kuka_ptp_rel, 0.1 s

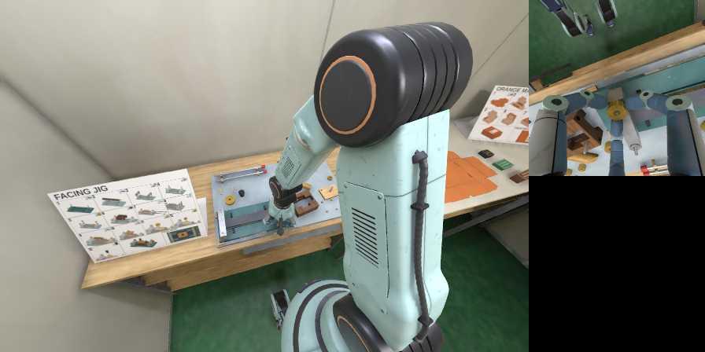R joints -11 22 137 -6 14 -24, 312 64 69, 1 0 -100, 76 64 0, 29, tips 0 -23 133, 19 11 133, -19 11 132. Torso joints 290. Base. Camera 44 192 734, 59 -15 -79, -24 -97 0

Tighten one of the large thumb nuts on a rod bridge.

PTP_REL {A1 0.04, A2 -0.01, A3 0.03, A4 0.29, A5 -0.04, A6 -11.60}
